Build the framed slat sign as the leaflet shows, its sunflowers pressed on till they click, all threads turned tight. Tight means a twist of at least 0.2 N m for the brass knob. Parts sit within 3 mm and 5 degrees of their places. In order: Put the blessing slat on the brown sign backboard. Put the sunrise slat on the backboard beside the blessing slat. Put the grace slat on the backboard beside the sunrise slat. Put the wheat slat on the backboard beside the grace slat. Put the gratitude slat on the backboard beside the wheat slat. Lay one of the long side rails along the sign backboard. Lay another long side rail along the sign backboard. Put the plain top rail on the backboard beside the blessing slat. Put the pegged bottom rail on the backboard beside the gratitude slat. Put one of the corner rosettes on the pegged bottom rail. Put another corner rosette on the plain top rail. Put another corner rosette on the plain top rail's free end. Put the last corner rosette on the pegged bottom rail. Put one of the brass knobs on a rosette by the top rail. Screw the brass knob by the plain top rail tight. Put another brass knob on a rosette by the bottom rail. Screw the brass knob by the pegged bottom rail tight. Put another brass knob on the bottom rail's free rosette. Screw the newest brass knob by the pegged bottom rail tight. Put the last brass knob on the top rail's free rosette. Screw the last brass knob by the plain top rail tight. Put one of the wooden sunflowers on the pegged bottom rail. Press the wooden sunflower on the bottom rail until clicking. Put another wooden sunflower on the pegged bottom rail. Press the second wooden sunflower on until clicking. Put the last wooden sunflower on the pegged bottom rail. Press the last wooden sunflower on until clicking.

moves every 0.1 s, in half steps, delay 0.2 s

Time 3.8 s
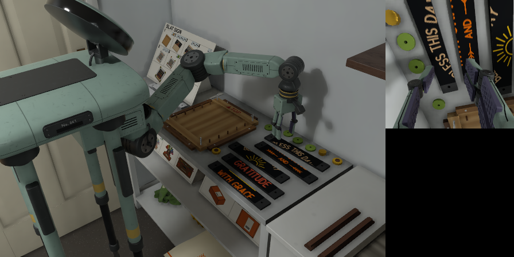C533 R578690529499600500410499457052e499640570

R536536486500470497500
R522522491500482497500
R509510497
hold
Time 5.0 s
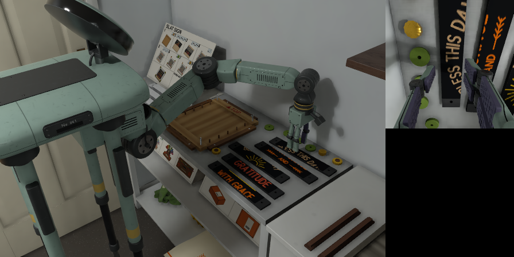C533 R588697522500600500421500439049e507643563

hold
R500500500
hold
R501500499500498500503
R503500494
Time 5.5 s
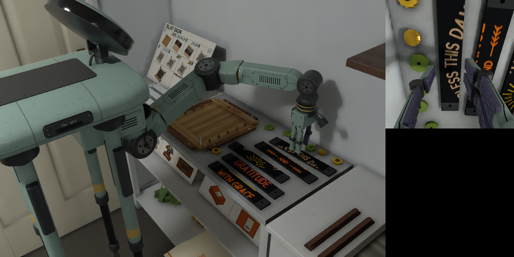C533 R589697521500600500421500439049e508643561

R506500489
R505500490
hold
R500500500
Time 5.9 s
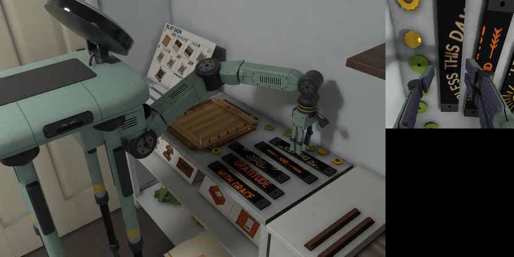C533 R589697519500600500421500438052e509644560

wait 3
R500514500
R501526499
R501532499
R501526499
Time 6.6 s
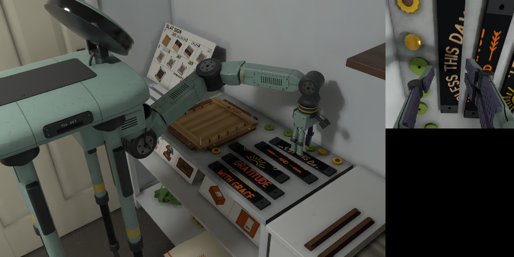C533 R589699519500600500421500438052e510645560

R500520500
R500516500
R500510500
hold
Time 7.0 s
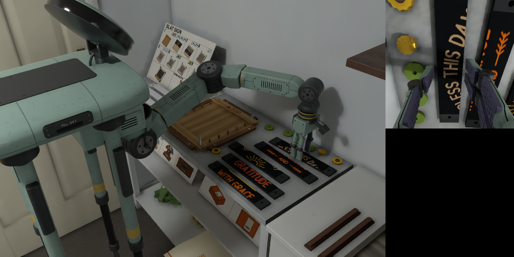C533 R590704519500600500421500438052e510647561

hold
R500500500500500500488
hold
hold
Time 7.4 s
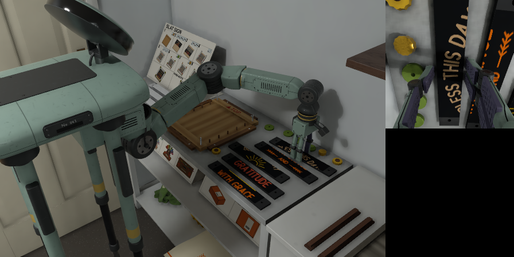C533 R590705519500600500421500438052e510647561

hold
R500500500500500500493
hold
hold
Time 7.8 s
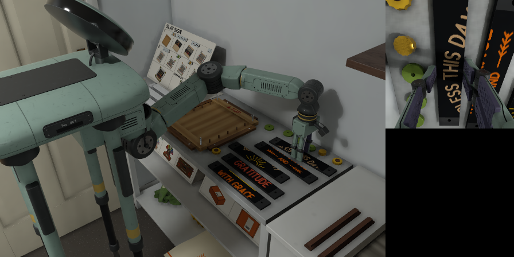C533 R590705519500600500421500438044e510647561

hold
R497476503
R491452508
R468438527500502500500
R440446548
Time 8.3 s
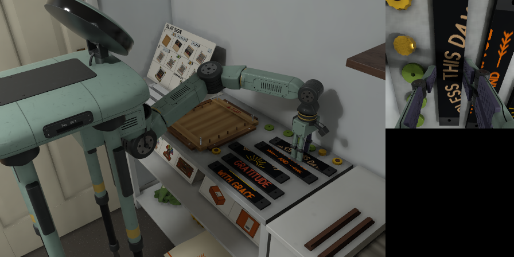C533 R589702519500600500421500438044e509645561

R423466564e430494571
R413484574499502501500e421508580
R411498578e415512577
R413500579
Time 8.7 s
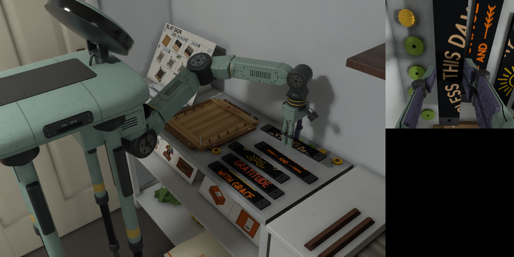C533 R577693529501600500421501439044e495642574

R417500584
R419500587500502503500
R422502592
R426500594
